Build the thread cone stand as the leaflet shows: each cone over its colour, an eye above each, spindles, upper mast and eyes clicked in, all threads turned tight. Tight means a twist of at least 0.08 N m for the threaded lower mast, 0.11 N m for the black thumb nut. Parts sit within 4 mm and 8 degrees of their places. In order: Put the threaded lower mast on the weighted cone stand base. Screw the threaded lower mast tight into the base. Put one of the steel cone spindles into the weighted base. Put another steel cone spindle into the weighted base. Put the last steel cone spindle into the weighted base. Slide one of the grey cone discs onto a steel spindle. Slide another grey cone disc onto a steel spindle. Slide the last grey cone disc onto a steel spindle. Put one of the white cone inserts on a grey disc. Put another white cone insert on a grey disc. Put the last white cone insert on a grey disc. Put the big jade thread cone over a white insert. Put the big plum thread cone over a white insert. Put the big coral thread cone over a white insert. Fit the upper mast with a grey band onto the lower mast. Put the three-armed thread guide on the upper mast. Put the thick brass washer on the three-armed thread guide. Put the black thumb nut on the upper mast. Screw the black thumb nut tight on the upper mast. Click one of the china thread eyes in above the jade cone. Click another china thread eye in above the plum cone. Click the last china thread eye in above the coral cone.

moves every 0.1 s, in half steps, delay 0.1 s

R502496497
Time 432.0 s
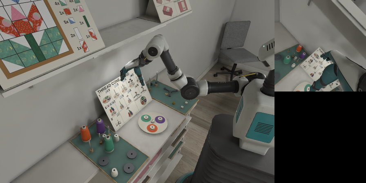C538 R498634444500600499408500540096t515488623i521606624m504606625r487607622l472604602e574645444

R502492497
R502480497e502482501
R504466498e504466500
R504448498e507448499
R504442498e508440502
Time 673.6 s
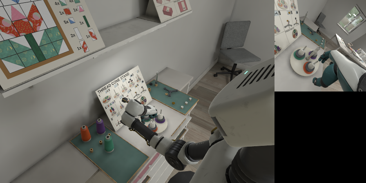C538 R518702440509599507568489573060t515509624i524584625m506584625r490540567l478539560e547670358

R421492464494480506500
R432492473494482506500
R452494479495488504500
R476496489499494502500
R494496494
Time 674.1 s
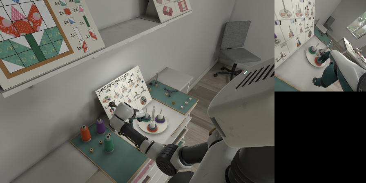C538 R503701434505600504558494581060t515509624i524584625m506584625r490540567l479539560e539668353

hold
hold
B500500501
B501500511
B501500529
B502500545
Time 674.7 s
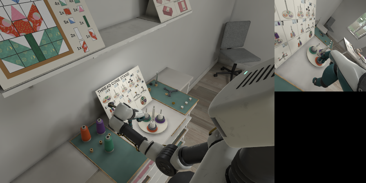C538 R500701433505600504557494582060t515509624i524584625m506584625r490540567l479539560e537669353

B503501552
B503501548
B502500534
hold
hold
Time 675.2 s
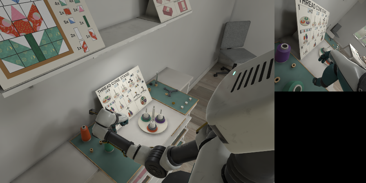C538 R477701424504600505544494590060t515509624i524584625m506584625r490540567l479539560e527669351

hold
hold
hold
hold
hold
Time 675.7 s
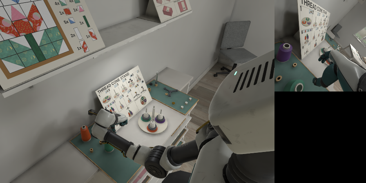C538 R478701425504600505544494590060t515509624i524584625m506584625r490540567l479539560e528668351

hold
hold
R487490486499496502500
R474484473496492502500
R456476461495486504500
R448476454495484504500
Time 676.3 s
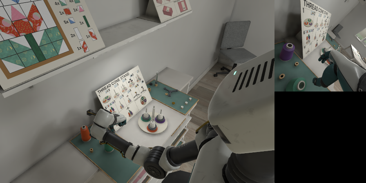C538 R475700422503600503541496591060t515509624i524584625m506584625r490540567l479539560e525668348

R446482453495484504500
R455494458495486504500
R474512473
R489524487
R499518497
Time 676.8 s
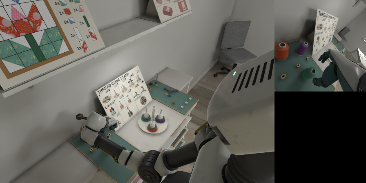C538 R464699413500600500531500595060t515509624i524584625m506584625r490540567l479539560e521666343

R501506498
R501498498
hold
hold
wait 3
R502514497
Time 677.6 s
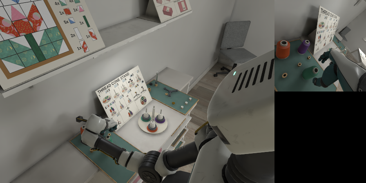C538 R464701413500600500531500595060t515509624i524584625m506584625r490540567l479539560e521666343

R502532497500498500500
R503546495
R502544497
R502536497
R501526498
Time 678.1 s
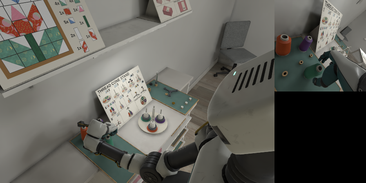C538 R464711413500600500530500595060t515509624i524584625m506584625r490540567l479539560e523668343

R499512497
R499502497
hold
Rt500506500i500495500m500495500
hold
Ri500495500m500495500
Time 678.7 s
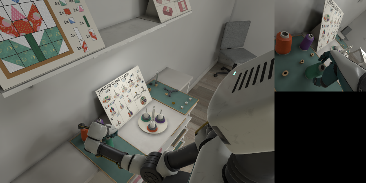C538 R464713413500600500530500595055t515512624i524582625m506582625r490540567l479539560e523668343

Rt500504500i500495500m500495500
Rt500504500i500495500m500495500
Rt500504500i500495500m500495500
Rt500504500i500495500m500496500
Rt500504500i500495500m500496500
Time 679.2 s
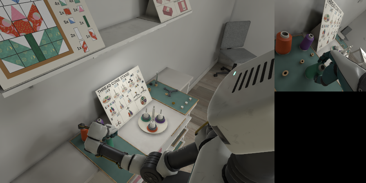C538 R464713413500600500530500595041t515518625i524574625m506574625r490540567l479539560e523668343

Rt500500499i500499500m501500500
Rt500506499i499498499m500498499r500500499l500500499
Rt501512498i499496499m500496499r500500497l501500497
Rt501515498i499493499m499494499
Rr500500497l501501497
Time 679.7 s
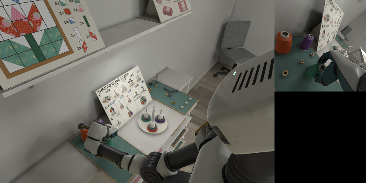C538 R464713413500600500530500595038t515520624i524573625m506573625r490540564l479539557e523668343

Rt501514497i499492498m500493498r500500497l501501497
Rr500500497
Rr500500497l500500498
Ri499492499m500493498r500500497l500500498
hold
R503484499r500501498l500501498
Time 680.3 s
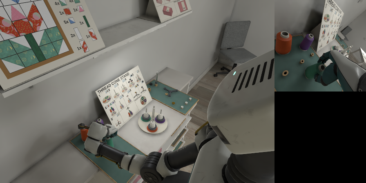C538 R464713413500600500530500595037t515520624i524572625m506573625r490540559l479540553e523668343

R505464503
R520448518
R539444541r500501498l500501499
R561448562501498498500
R570454575501496498500
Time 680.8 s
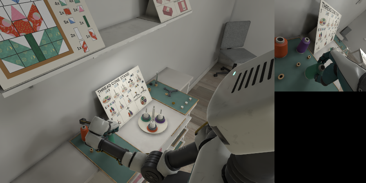C538 R469704418500600500530500595037t515520624i524572625m506573625r490541557l478541551e527669348

R575458579r499502499
R574458581500496500500
R575458579
R573458578
R575458579501498498500
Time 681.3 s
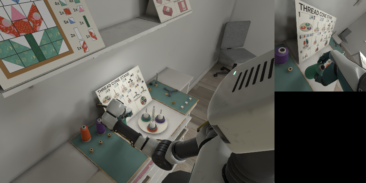C538 R487695438500600500527500596037t515520624i524572625m506572625r490543556l478542551e540669365

R575458579501496498500
R575458579
R575458579502496501500
R573460578
R572460576
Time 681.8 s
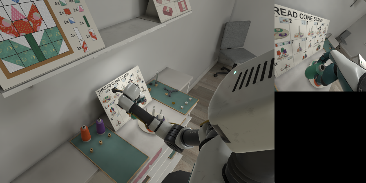C538 R505686459501600500524500597037t515520624i524572625m506572625r490543556l478542551e555663382

R566466570500498500500
R558474560
R543490545
R528508527
R515516511
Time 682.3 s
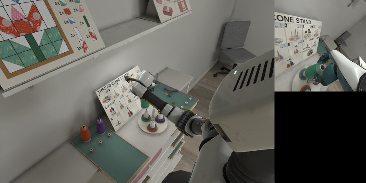C538 R519681474500600500523500597037t515520624i524572625m506573625r490543556l478542551e565655391

hold
hold
hold
hold
R501496498500498500500
hold
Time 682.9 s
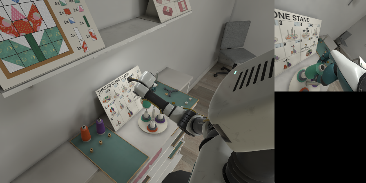C538 R520683475500600500523500597037t515520624i524572625m506573625r490543556l478542551e566656391

hold
hold
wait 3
R498496496
hold
hold
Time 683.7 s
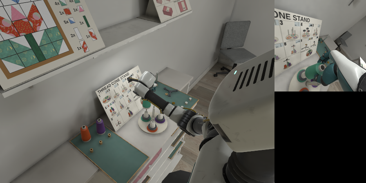C538 R520684475500600500522500597037t515520624i524572625m506572625r490543556l478542551e566656391

R501494498t500514497
hold
hold
R502502497
R503506495
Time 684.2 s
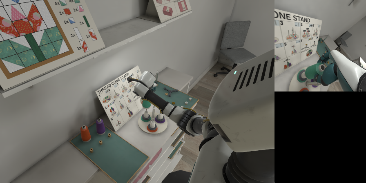C538 R520684475500600500522500597037t514520624i524572625m506573625r490543556l478542551e566656391

R503510495
R503508495
R502508497
R500510496
R500520496
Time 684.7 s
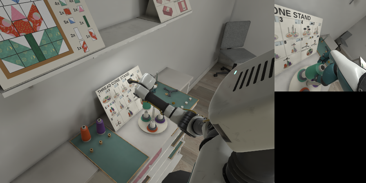C538 R521687475500600500522500597037t514520624i524572625m506573625r490543556l478542551e566657390

R500532496
R501546498
R499556497
R499556497
R500548496
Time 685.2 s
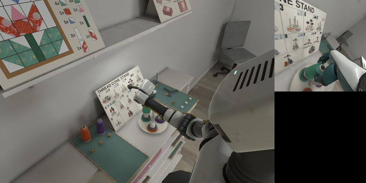C538 R521699475501600500522500597037t514520624i524572625m506573625r490543556l478542551e565660387

R500536496
R502524497
R501510498
hold
hold
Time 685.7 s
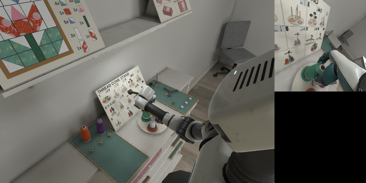C538 R521705475500600500522500597037t514520624i524572625m506573625r490543556l478542551e564661385

hold
Rt501507499i500496499m500496499
Rt501500500i500499500m500499500
Rt500498500i500502500m500502500
Rt500496500i500505500m500505500
Rt500495500i500508500m500507500r500499502l500499501
Ri500506500m500505500r501497503l501497503
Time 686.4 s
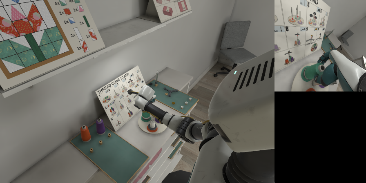C538 R521705475500600500522500597044t515517624i524576626m506576625r490543556l478542551e564661385

Rt500498500r500498506l500499504
Rr500499504l500499503
Rr500500503l500501504
Rr500500502l501499504
R499482497t500496500i500504500m500505500r500500502l501499504
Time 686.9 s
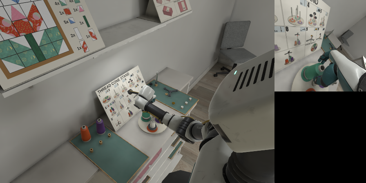C538 R521705475500600500522500597051t515514624i524580626m506580625r490540562l478540556e564661385

R499460497r500500502
R491442492502496501500r500500502
R478440483501488498500r500500502
R461452471502476497500
R446470462502466497500
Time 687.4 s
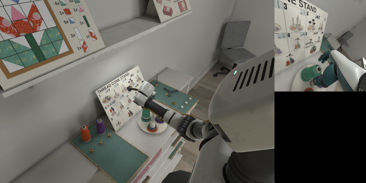C538 R518696473501600501517499598059t515510624i524584626m506584625r490540565l479539560e565660386

R439486458502460497500
R436494459503460495500
R436498459503460495500
R434498458502460497500
R436498459502458497500
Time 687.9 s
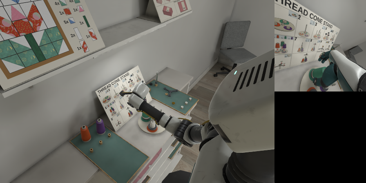C538 R503694464504600504484497599059t515510624i524584626m506584625r490540566l479539560e560664381

R437498457502458497500
R437498457502458497500
R437496457502460497500
R436498459505460496500
R437498457503460495500
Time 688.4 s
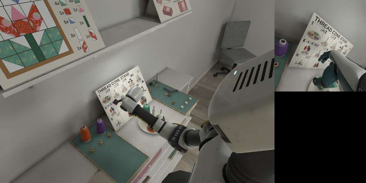C538 R487694454506600507451497587059t515510624i524584626m506584625r490540566l479539560e552667376

R437498457502460497500
R437498457502460497500
R438498460502460497500
R439498458502460497500
R435496461502458497500
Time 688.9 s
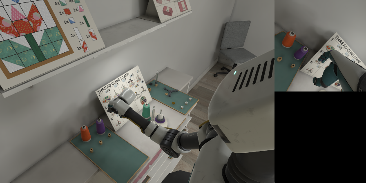C538 R471694445507599511424498565059t515510624i524584626m506584625r490540566l479539560e542667371

R435498465502460497500
R432496478504460498500
R431498493504460498500
R433500513502466497500
R439508527
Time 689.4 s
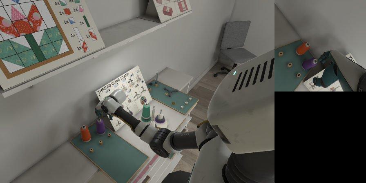C538 R454695440505599516407499536059t515510624i524584626m506585625r490540566l479539560e529659372

R456520528500494500500
R478530515
R495528504
hold
hold
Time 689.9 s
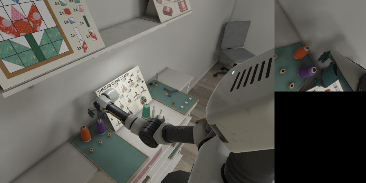C538 R447701445505599516405500531059t515510624i524584626m506585625r490540566l479539560e522653374

R502496497
hold
hold
hold
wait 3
R501514498
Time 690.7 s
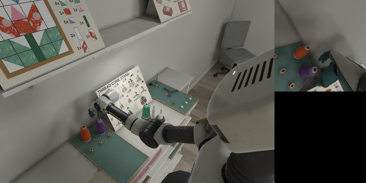C538 R447701445505599516405500531059t515510624i524584626m506585625r490540566l479539560e523653374

R501534498503500499500
R500546496
R500544496
R500534496
R502524497
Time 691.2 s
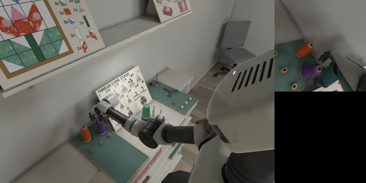C538 R447710445505598517405500531059t515510624i524584626m506585625r490540566l479539560e521652373

R502510497
hold
R501496498
Rt500506500i500495500m500495500
hold
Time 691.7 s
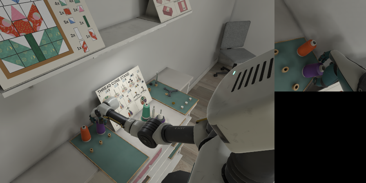C538 R447713445505598517405500531059t515510624i524584626m506584625r490540566l479539560e521652373

R502496497i500495500m500495500
Rt500504500i500495500m500495500
Rt500504500i500495500m500495500
Ri500495500m500495500
Rt500504500i500494500m500495500
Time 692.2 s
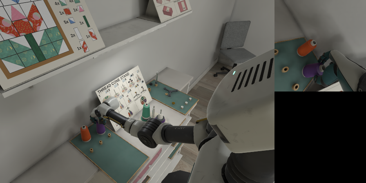C538 R447713445505598517405500531043t515518624i524575626m506576625r490540566l479539560e521652373

Rt500504500i500494500m500495500
Rt500499500i500499500m500495500
Rt501504499i499498499m500499499
Rt501510499i499495499m500498499r500500498l500501498
Rt501517497i499493498m500496498r500500497l501500497
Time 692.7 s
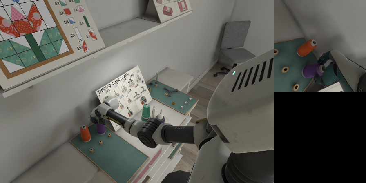C538 R447713445505598517405500531039t515518624i524572625m506572625r490540566l479539560e521652373

Rm500495498l501500497
Ri499491498m500493498r500500497l501500497
Rr500500497
Rl500500498
Rr500500497l500500498
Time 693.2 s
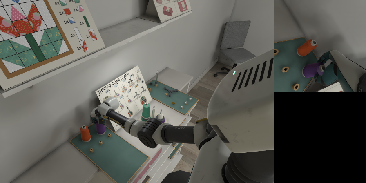C538 R447713445505598517405500531037t515520624i524572625m506572625r490540560l479539555e521652373

hold
R501482498r500501497l500501498
R501460498
R503430495
R508406491r499501499l500501499
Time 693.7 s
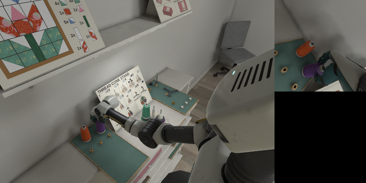C538 R447707445505598517405500531037t515520624i524572625m506572625r490541557l479540552e522653373

R523404481500506500500
R549424466500518500500
R575448462498530499500r500502499l500501499
R594462480498536499500
R603466506498540499500
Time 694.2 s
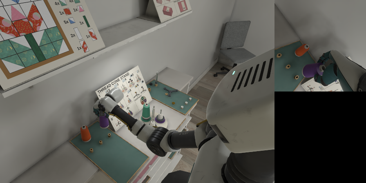C538 R460690439508598516411499546037t515520624i524572625m506572625r490543556l478542551e534664369

R605470525498542499500
R604466536500542500500
R602466540500542500500
R602464540498542499500
R603464538498542499500
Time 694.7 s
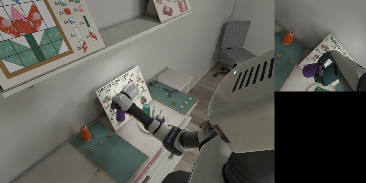C538 R485683448512599512433499574037t515519624i524572625m506572625r490543556l478542551e552666376

R600464539501540498500
R600464539501540498500
R600464539500542500500
R602464540498542499500
R600464539498540499500
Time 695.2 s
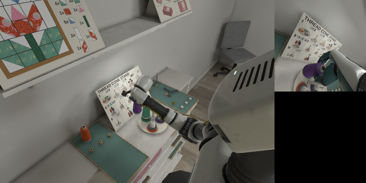C538 R510676458515599507463500593037t515519624i524572625m506572625r490543556l478542551e572659387

R602462540500540500500
R600464539500542500500
R602464540501542498500
R597478537500540500500
R590504535500540500500
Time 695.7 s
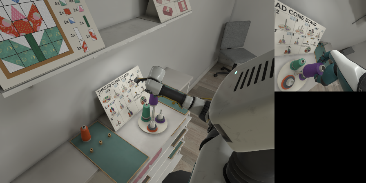C538 R535668468517599501497500600037t515519624i524572625m506572625r490543556l478542551e594639398

R570534526500534500500
R542556515500520500500
R516562504500508500500
R503554499
R499536497
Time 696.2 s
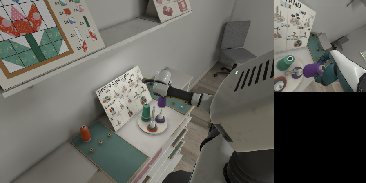C538 R545681472516599497513500599037t515519624i524572625m506572625r490543556l478542551e598640397

R499516497501500498500
hold
R499496497
hold
hold
hold
